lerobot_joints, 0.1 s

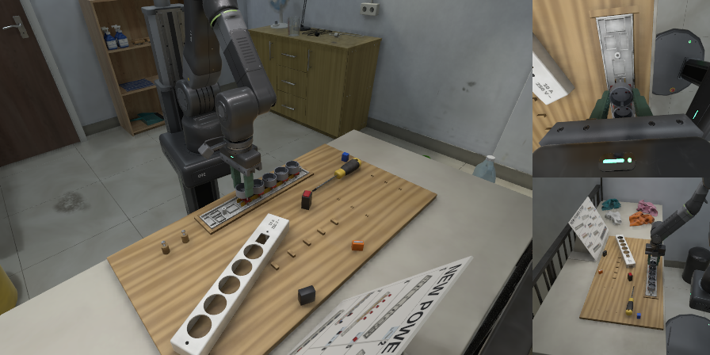R joints -4 29 112 0 39 84, 418 -38 67, 0 0 -100, -98 -17 0, 40. Torso joints 424. Base. Camera 1012 -306 556, -71 41 -58, 52 86 -3
{"j1.pos": -4.3, "j2.pos": 29.4, "j3.pos": 111.9, "j4.pos": 0.2, "j5.pos": 38.7, "j6.pos": 84.2, "grip.pos": 36, "t1.pos": 424.1, "forward.pos": 0.0, "left.pos": 0.0, "turn_left.pos": 0.0}

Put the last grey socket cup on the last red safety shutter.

{"j1.pos": -4.3, "j2.pos": 30.0, "j3.pos": 111.9, "j4.pos": 0.2, "j5.pos": 38.1, "j6.pos": 84.2, "grip.pos": 1, "t1.pos": 424.1, "forward.pos": -0.1, "left.pos": 0.1, "turn_left.pos": 0.0}
